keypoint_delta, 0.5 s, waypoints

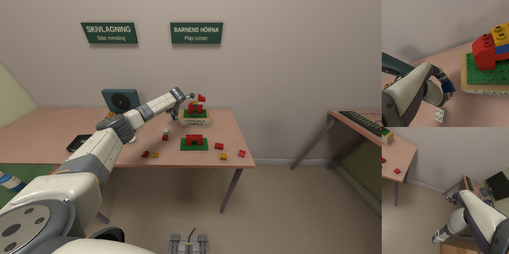R 488 231 86, 0 100 0, 40 0 92, 96, tips 15 -12 123, 21 106 124, 4 106 125, -13 107 122, -28 104 102. L -107 481 700, 0 100 1, 49 1 -87, 25, tips 15 -27 124, 23 -67 125, 7 -67 125, -10 -40 59, -21 -40 54. Base. Head 23 39. Camera 554, 0 63 78, 100 0 0

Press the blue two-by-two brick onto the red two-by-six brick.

R500500500 L571474401483499507515499488t505460481i498521493m499520491r499498497l500499498 B500500500
